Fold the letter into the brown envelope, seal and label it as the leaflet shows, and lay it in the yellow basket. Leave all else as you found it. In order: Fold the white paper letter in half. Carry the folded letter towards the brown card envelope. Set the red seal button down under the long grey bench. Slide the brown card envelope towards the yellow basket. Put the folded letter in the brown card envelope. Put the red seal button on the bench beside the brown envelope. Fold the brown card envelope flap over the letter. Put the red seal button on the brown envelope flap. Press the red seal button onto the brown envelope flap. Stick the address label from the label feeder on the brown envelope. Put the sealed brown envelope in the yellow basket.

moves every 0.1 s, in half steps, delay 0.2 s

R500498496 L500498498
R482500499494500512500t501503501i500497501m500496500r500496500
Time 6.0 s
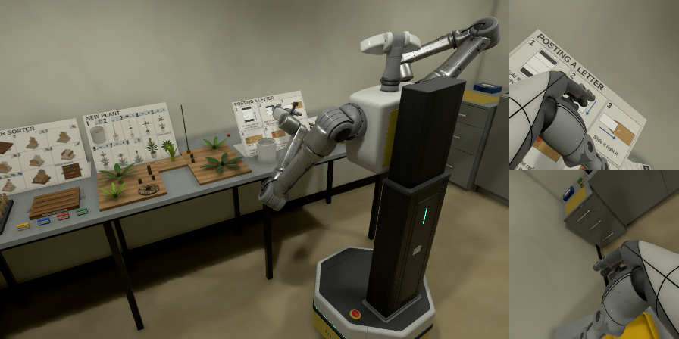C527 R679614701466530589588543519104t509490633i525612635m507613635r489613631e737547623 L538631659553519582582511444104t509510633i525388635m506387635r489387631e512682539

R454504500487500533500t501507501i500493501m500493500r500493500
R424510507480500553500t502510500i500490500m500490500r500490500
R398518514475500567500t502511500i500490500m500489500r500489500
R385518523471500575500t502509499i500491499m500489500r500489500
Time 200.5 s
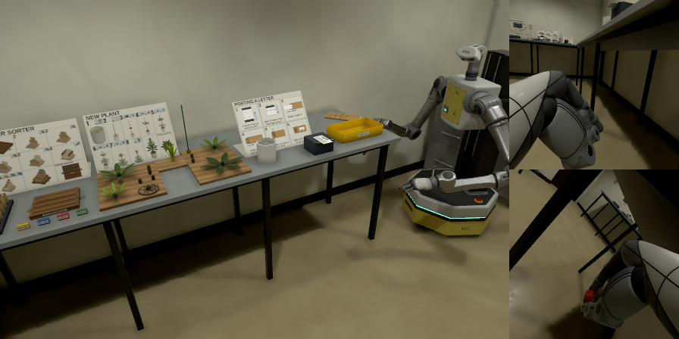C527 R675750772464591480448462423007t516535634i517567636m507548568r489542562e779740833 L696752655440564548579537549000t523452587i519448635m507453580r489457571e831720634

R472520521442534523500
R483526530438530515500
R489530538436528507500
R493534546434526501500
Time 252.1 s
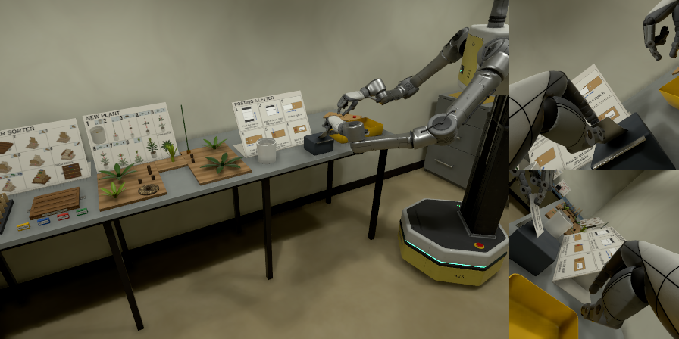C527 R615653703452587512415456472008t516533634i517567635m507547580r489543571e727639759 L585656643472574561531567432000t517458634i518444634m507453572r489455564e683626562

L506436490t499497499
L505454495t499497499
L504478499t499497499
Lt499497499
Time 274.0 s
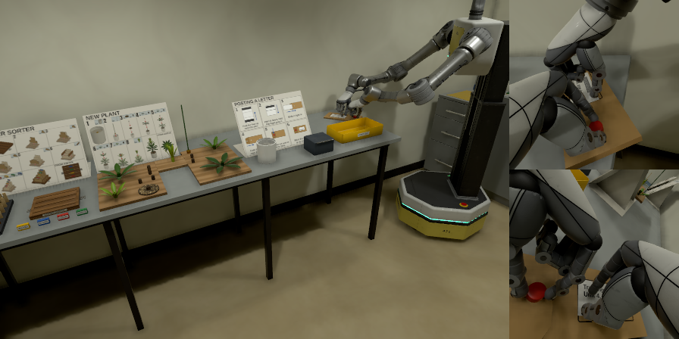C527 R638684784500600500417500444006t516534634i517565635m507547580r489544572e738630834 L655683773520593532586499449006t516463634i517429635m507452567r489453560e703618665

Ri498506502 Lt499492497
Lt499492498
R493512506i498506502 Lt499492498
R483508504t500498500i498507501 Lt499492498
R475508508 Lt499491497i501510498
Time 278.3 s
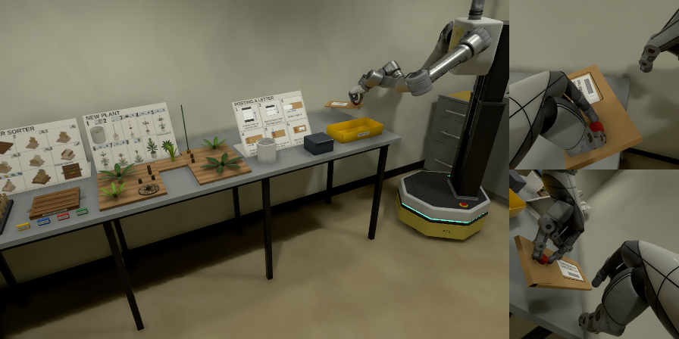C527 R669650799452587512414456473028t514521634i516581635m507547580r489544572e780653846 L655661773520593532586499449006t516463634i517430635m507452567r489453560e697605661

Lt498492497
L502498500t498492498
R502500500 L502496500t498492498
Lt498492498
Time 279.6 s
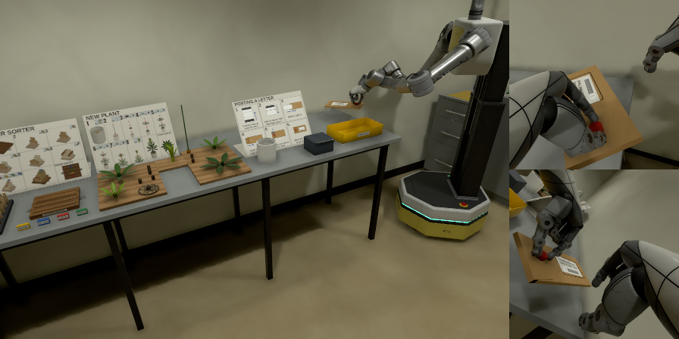C527 R669650799452587512414456473028t514521634i516581635m507547580r489544572e780653846 L655661772518593533588500452006t516463634i517430635m507452567r489453560e699606658

L498496443505468505500t499486496i502513496e537524466
L496496443503468505500t499484494i502516495e538524470
L496496443501468506500t499483494i502518495e534520473
L499494440499468504500t499482493i503518494e530516474
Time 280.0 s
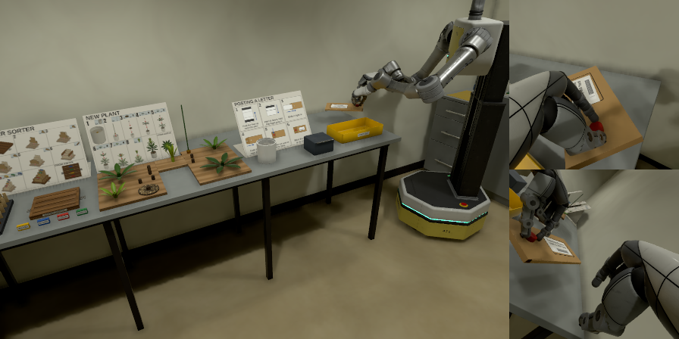C527 R669650799452587512414456473028t514521634i516581635m507547580r489544572e780653846 L653660759506591540597504474005t516463634i517430635m507452567r489453560e708611649

L503492437497468503500t501487495i502508497e529512476
L504488433496468501500t500489496i501507498e525502475
L505486437496470499500t498509503i498491503m499501513r500504511
L505490464496482499500t499506503i498494503
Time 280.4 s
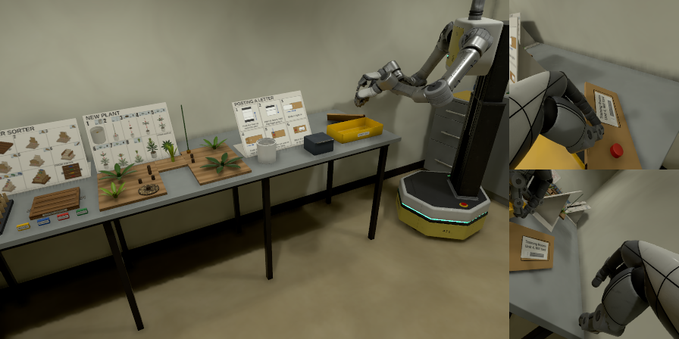C527 R669650799452587512414456473028t514521634i516581635m507547580r489544572e780653846 L652659748495591541600507495000t518453631i518441632m507452567r489453560e715615643

Lt499504503i499497503
Li500501501r500500503
L502498501500500500500t500497500i500504500
Lt500502500i500502500
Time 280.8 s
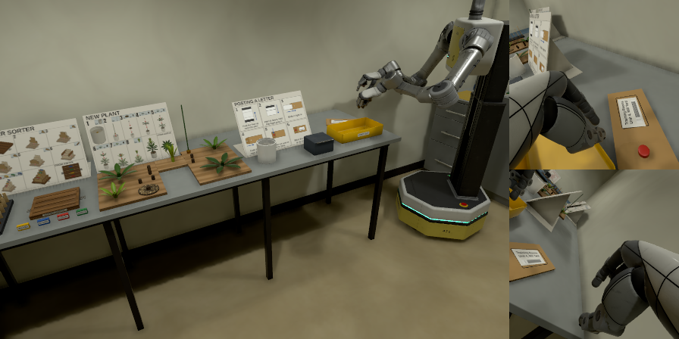C527 R669650799452587512414456473028t514521634i516581635m507547580r489544572e780653846 L653657737489592537599507511000t517458634i517434635m507453579r489457570e718614639

L504502507500502500500t499508500i500498500
L506506517498506499500t498512500i499493500
L506512525497512497500t498513500i499490500
L508516531497514497500t498512500i499489500
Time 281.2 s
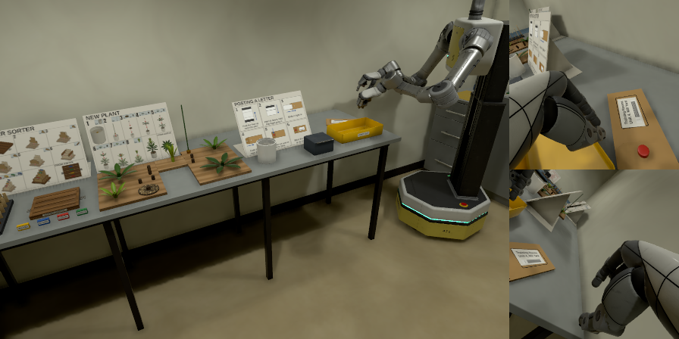C527 R669650799452587512414456473028t514521634i516581635m507547580r489544572e780653846 L653657737489592537599507511000t517457634i517437636m506453580r489457571e718615639

L511518534499514496500i500492500
L511518534499514496500t499505500i500495500
L510520532499514496500
L510522532497514497500
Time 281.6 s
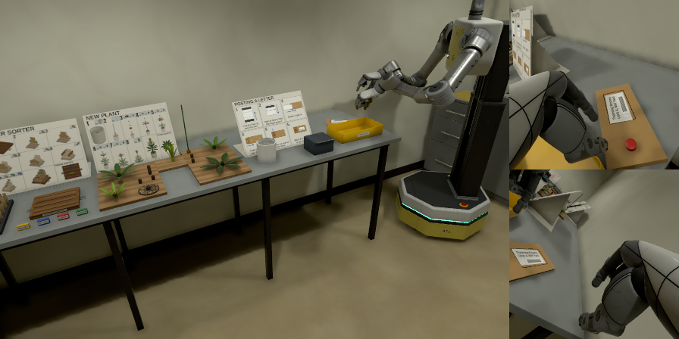C527 R669650799452587512414456473028t514521634i516581635m507547580r489544572e780653846 L654661744495593536600505502018t515473634i516426635m506453580r489457571e716616643

L507524529497512497500
L507526529499512496500e485502520
L508528525499510496500
L507530521497510497500
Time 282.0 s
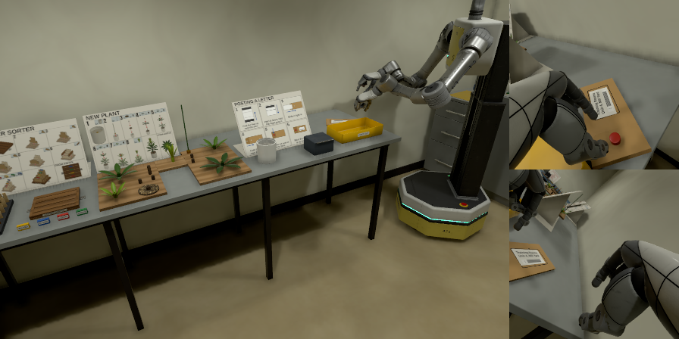C527 R669650799452587512414456473028t514521634i516581635m507547580r489544572e780653846 L656666750501594535600502492021t514475634i517424636m506453580r489457571e713617647

L506530515
L504530509500504500500
L503526503
L502516501
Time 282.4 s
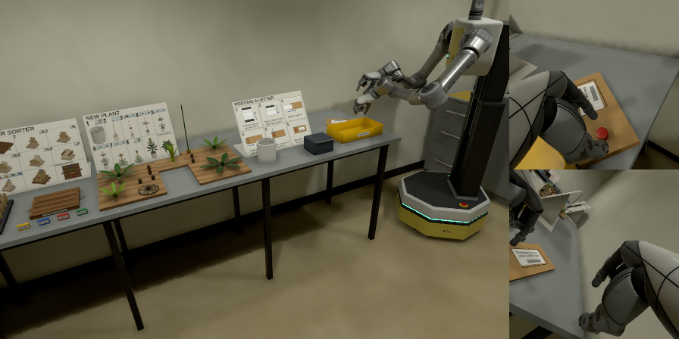C527 R669650799452587512414456473028t514521634i516581635m507547580r489544572e779653846 L657673755506594533599499485021t514475634i517424636m506453580r489457571e712619651

L502508500
hold
hold
L493508504
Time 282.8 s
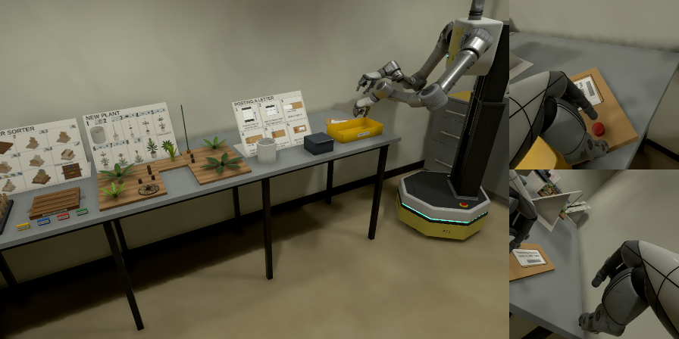C527 R669650799452587512414456473028t514521634i516581635m507547580r489544572e779653846 L657677755506594533599499484021t514475634i517424636m506453580r489457571e713621652

L484516504
L484522504
L490522502
L496518501
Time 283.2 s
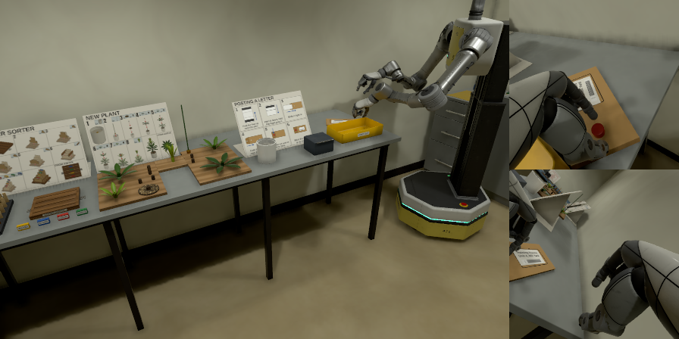C527 R669650799452587512414456473028t514521634i516581635m507547580r489544572e779653846 L655679756506594533599499484021t514475634i517424636m506453580r489457571e713622653

L500510500
L502504500
hold
hold
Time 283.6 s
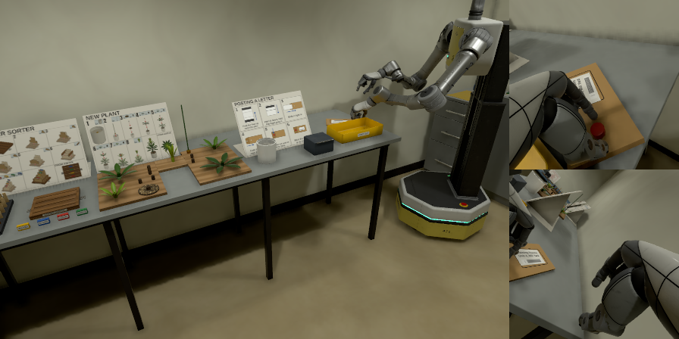C527 R669650799452587512414456473028t514521634i516581635m507547580r489544572e779653846 L654683756506594533599499484021t514475634i517424636m506453580r489457571e713624655

L500498502t501495500i500504500
Lt501493500i499505500
Li499505500
Lt501495500i500506500
Lt501496500i500501500
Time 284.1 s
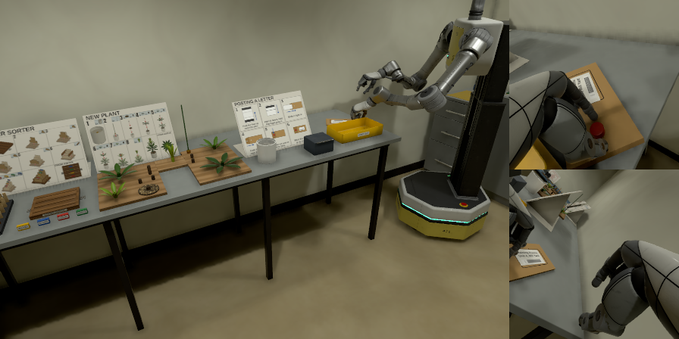C527 R669650799452587512414456473028t514521634i516581635m507547580r489544572e779653846 L654683756506594533599499484016t515472634i517426636m506453580r489457571e713624655

Lt501496500
Lt500493498i501509498m500500499r500500499
Lt501487496i502518495m500500496r500500497
Lt502481493i504523492
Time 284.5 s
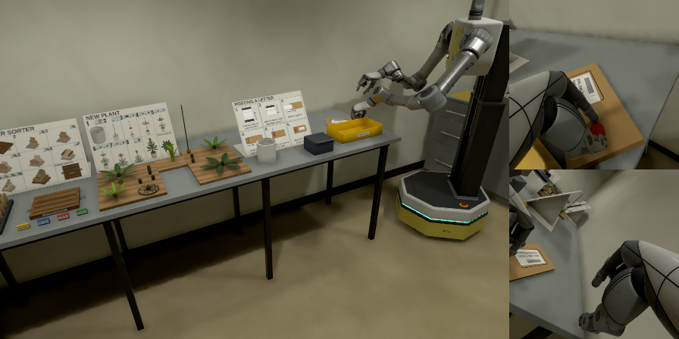C527 R669650799452587512414456473028t514521634i516581635m507547580r489544572e779653846 L654683756506594533599499484011t516468635i516427636m506453580r489457571e713624655

Lt501482494m500500497r500500497
Lt501482494i503519494m500500497r500500497
Lt501482494m500500497r500500497
Lt502482494m500500497r500500497
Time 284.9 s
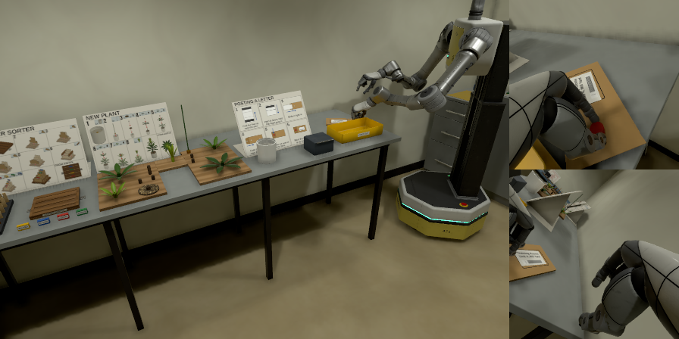C527 R669650799452587512414456473028t514521634i516581635m507547580r489544572e779653846 L654683756506594533599499484006t516465634i518432635m507453576r489457568e713624655

Lt502482494m500500497r500499497
Lt502482494i503519493m500500497r500499497
Lr500503499
Lr500503500
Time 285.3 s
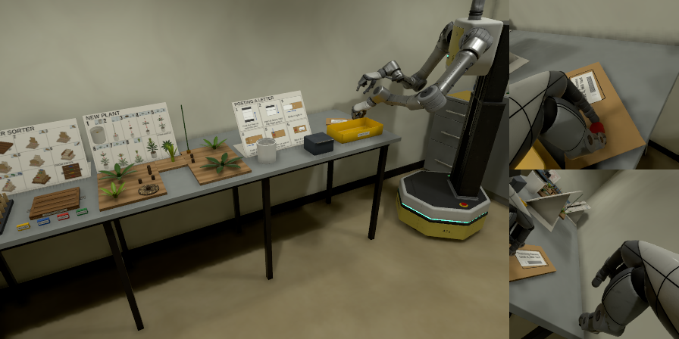C527 R669650799452587512414456473028t514521634i516581635m507547580r489544572e779653846 L654683756506594533599499484006t516465634i517432636m507452573r489456564e713624655

hold
Lr500501500
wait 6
L500492502
L501484504
L500468506e484480500
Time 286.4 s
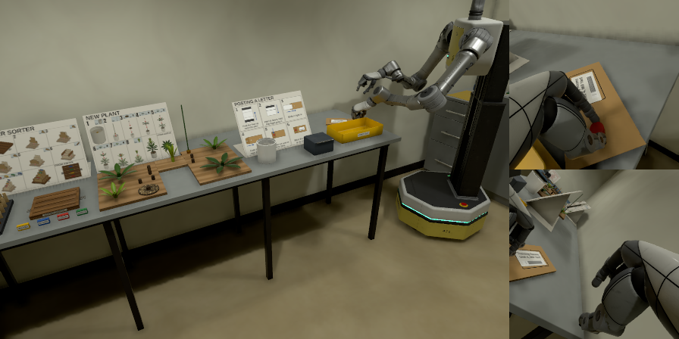C527 R669650799452587512414456473028t514521634i516581635m507547580r489544572e779653846 L654683756506594533599499484006t516465634i517432636m507453571r489459563e713624655

L500452508e479472499
L500444508e479472499
L501442506e481472497
L503446503
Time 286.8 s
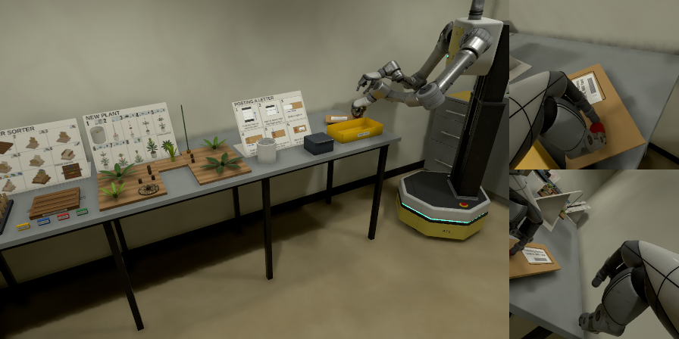C527 R669650799452587512414456473028t514521634i516581635m507547580r489544572e780653846 L653676757506594534599499484006t516465634i518433635m507453571r489459563e711621655

L500450502t504482494
L500460502t504482494
L502468501t504482494
L502480500
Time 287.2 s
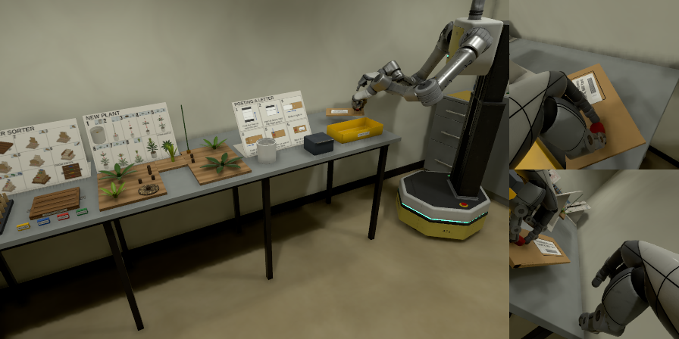C527 R669650799452587512414456473028t514521634i516581635m507547580r489544572e780653846 L653665758506594534599499484006t516465634i518433635m507453571r489459563e708616653

hold
hold
hold
L502498493500496500500
L504496483500490500500
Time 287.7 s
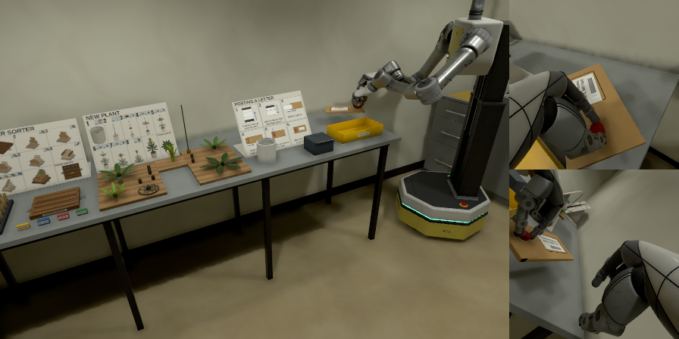C527 R669650799452587512414456473028t514521634i516581635m507547580r489544572e780653846 L653662758506594533599499484006t516465634i518433635m507453571r489459563e707613653

L503494464498484500500
L504492450499478502500e516498475
L504492443499474502500
L504494443496472501500
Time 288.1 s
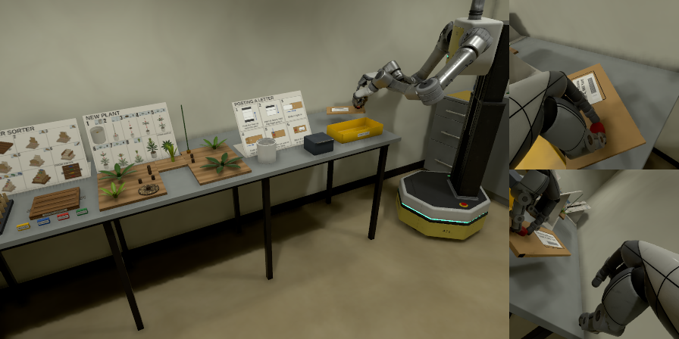C527 R669650799452587512414456473028t514521634i516581635m507547580r489544572e780653846 L653662754504594533600499491006t516465634i518433635m507453571r489459563e708614651

L504494443496472501500
L504496441496474501500
L503500439496474501500e520498474
L503502437497474503500e520498474
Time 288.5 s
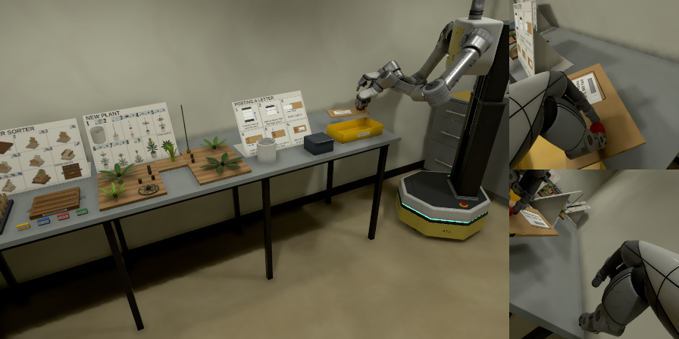C527 R669650799452587512414456473028t514521634i516581635m507547580r489544572e780653846 L653660741496595532599500511006t516465634i518433635m507453571r489459563e713614645

L504506437497474503500e523500476
L503508439496476501500
L504508443498478500500
L504510451498482500500
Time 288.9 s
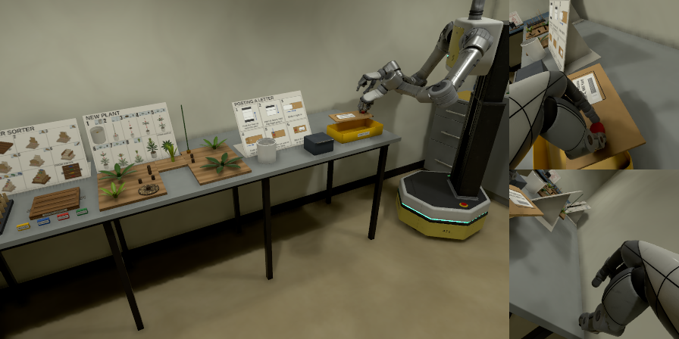C527 R669650799452587512414456473028t514521634i516581635m507547580r489544572e780653846 L653661728489595529596502530006t516465634i518433635m507453571r489459563e718614638

L503508464498486500500
L502506475498492500500
L501502489498496500500
hold
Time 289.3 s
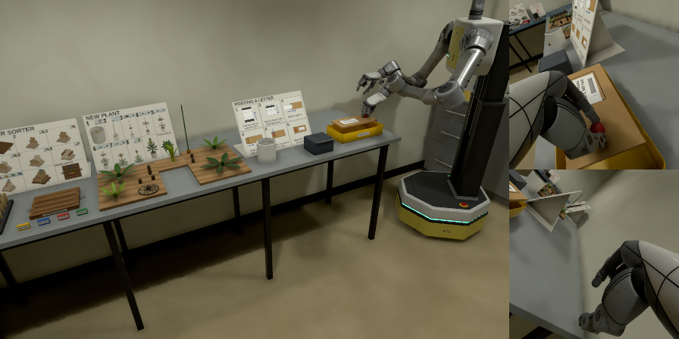C527 R669650799452587512414456473028t514521634i516581635m507547580r489544572e780653846 L654663717485595527591502542006t516465634i518433635m507453571r489459563e723614634

L502498501
hold
hold
L502510500
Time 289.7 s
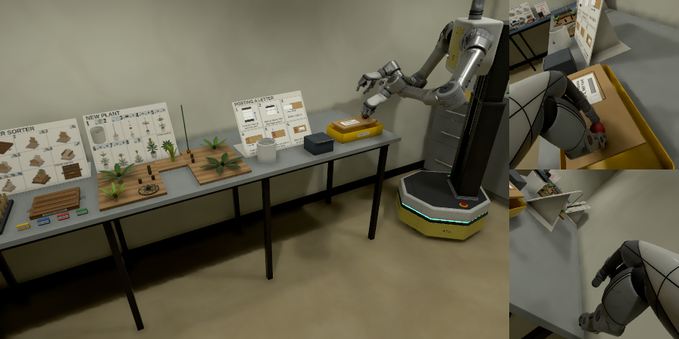C527 R669650799452587512414456473028t514521634i516581635m507547580r489544572e780653846 L653664715485596526590502544006t516465634i518433635m507453571r489459563e724614634

L502526500e503508503
L502540500e505514505
L502546500e508520508
L502546500499500502500e511524510
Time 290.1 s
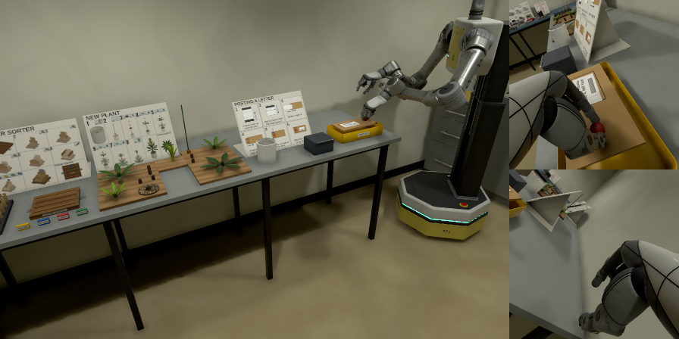C527 R669650799452587512414456473028t514521634i516581635m507547580r489544572e780653846 L653668715485596525590502544006t516465634i518433635m507453571r489459563e724615634

L502542501e509522510
L502534501
L502526500
L502518500
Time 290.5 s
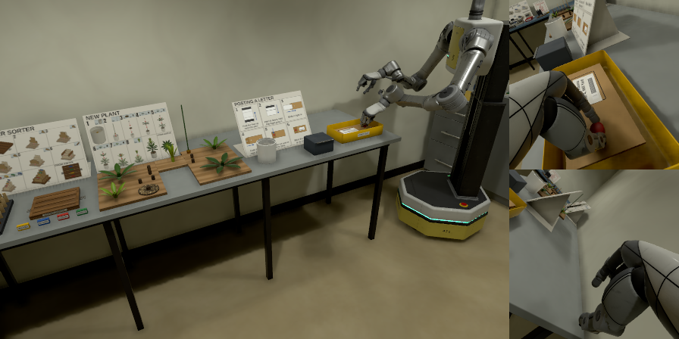C527 R669650799452587512414456473028t514521634i516581635m507547580r489544572e780653846 L653677715485596525590503544006t516465634i518433635m507453571r489459563e726619636

L502512501
L502508501
L502506501
hold
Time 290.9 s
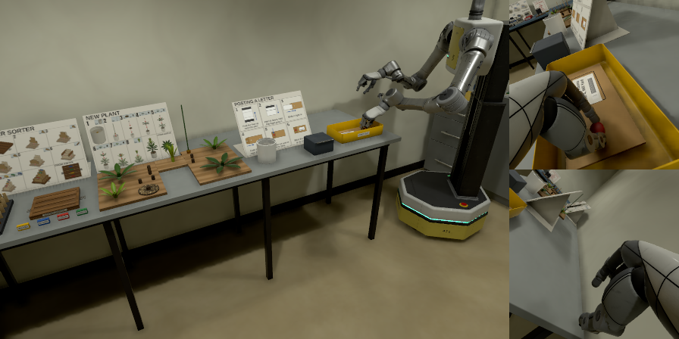C527 R669650799452587512414456473028t514521634i516581635m507547580r489544572e780653846 L653682715484596525590503544006t516465634i518433635m507453571r489459563e728622637

hold
Lt502491497i501510497
L502498500t500501500i500501500
L502494500i500499500
L502490501
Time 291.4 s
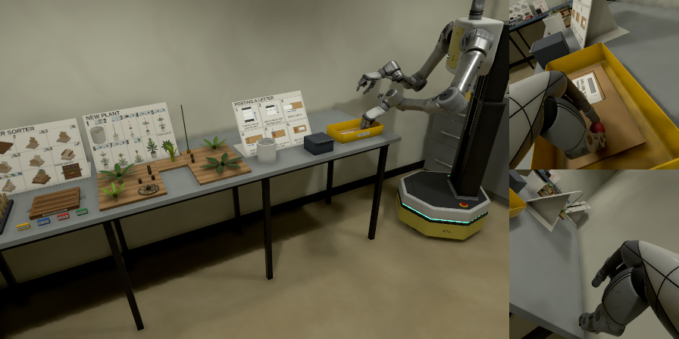C527 R669650799452587512414456473028t514521634i516581635m507547580r489544572e780653846 L653682715484595525590503544006t516464633i518432635m507453571r489459563e728622637

L502480501500500500500t500500499i500499500
L502464501t500501500
L502434501t499505500i500496500m500500501e482468488
L503410497502502500500t498510501i499492500m500501503r500499504e479454481
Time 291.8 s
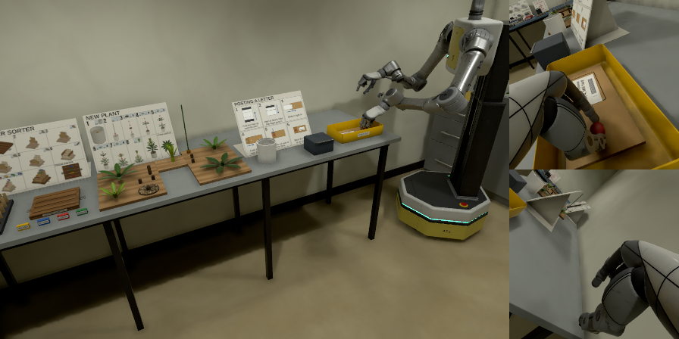C527 R669650799452587512414456473028t514521634i516581635m507547580r489544572e780653846 L653681715484596525590503544009t516466634i517430636m507453571r489459563e728622636

L510402489504510501500t498512501i499489500m500502504r500499505e494440460
L520406480509518504500t498510501i499491500m500500507r500499505e512430443
L527416468514524505500t499506500m500499506r500498504
L532432463516528506500m500499505r500498503
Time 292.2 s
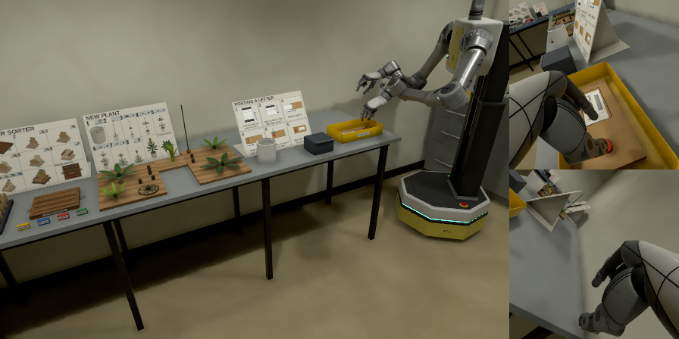C527 R669650799452587512414456473028t514521634i516581635m507547580r489544572e780653846 L654665714485595527591503541020t514475634i517423636m507454573r489459566e726613631

L532444465516528506500
L531450467516528506500
L527460475514524505500
L522470480511518503500
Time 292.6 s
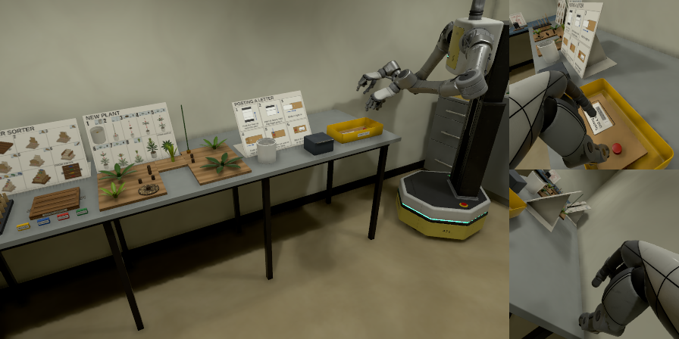C527 R669650799452587512414456473028t514521634i516581635m507547580r489544572e780653846 L660649707487591539597504524029t513481634i516418636m507453580r489457571e735596616

L512482491
hold
hold
hold
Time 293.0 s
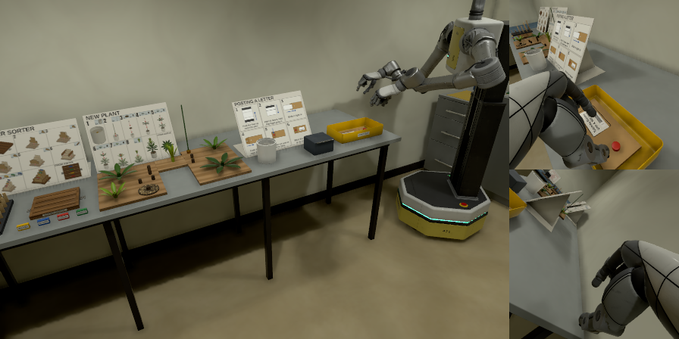C527 R669650799452587512414456473028t514521634i516581635m507547580r489544572e780653846 L664643703490587547599505512029t513481634i516418636m507453580r489457571e743584609

hold
hold
hold
hold
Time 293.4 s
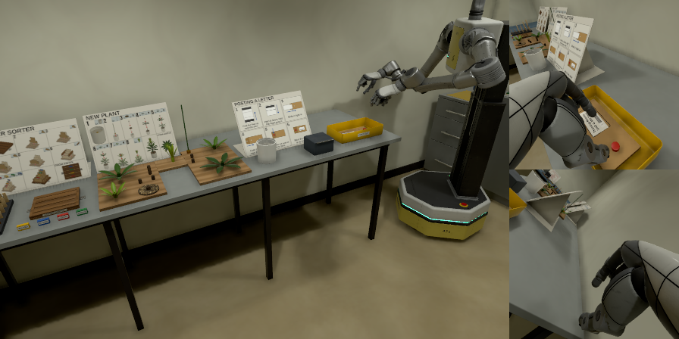C527 R669650799452587512414456473028t514521634i516581635m507547580r489544572e779653846 L664643703490587548599505512029t513481634i516418636m507453580r489457571e743584609

hold
hold
hold
hold
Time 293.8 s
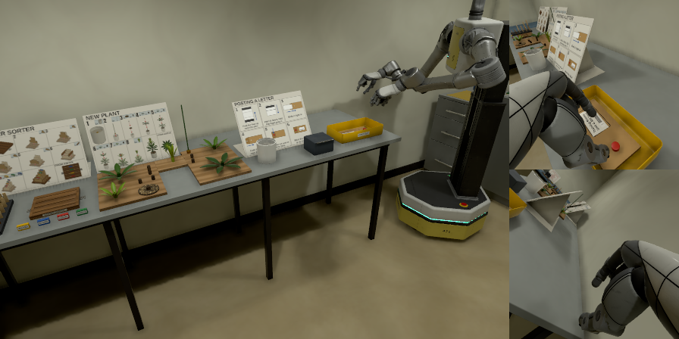C527 R669650799452587512414456473028t514521634i516581635m507547580r489544572e779653846 L664643703490587548599505512029t513481634i516418636m507453580r489457571e743584609

done
